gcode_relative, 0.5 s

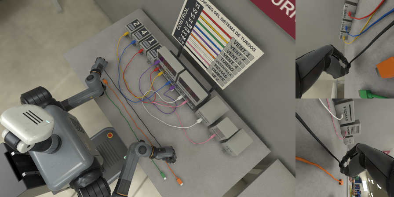R 396 -331 865, 2 -70 -71, 95 -21 23, 1, tips 15 33 123, 24 56 124, 6 45 63, -14 43 56. L 399 415 865, 0 70 -71, -94 -25 -25, 0, tips 15 -35 123, 24 -58 125, 6 -45 63, -13 -42 57. Base. Camera 289 -247 1982, 18 24 -95, 80 -60 0

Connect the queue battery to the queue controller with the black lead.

T1 G91 G1 X5.2 Y-17.5 Z24.0 A0.7 B0.1 C3.7 S0.0
T2 G91 G1 X9.3 Y-36.1 Z45.0 A0.0 B0.0 C-4.8 S0.0
